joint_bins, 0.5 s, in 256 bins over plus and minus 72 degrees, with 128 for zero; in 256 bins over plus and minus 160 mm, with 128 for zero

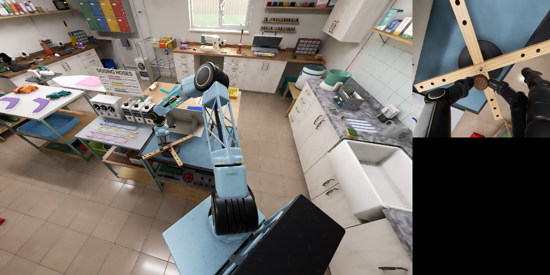R joints 33 57 45 96 -51 50 -120, 771 -30 134, 0 -1 -100, -90 43 -1, 27, tips 0 -27 176, 30 94 177, 0 23 178, -30 95 176. Torso joints 655. Base. Camera 5 155 947, 54 -41 -73, -61 -79 0

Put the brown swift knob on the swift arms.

127 130 127 127 127 127 128 20 128 128 128 128 128 128 128 128 128 128 128 128 128 128 128 128
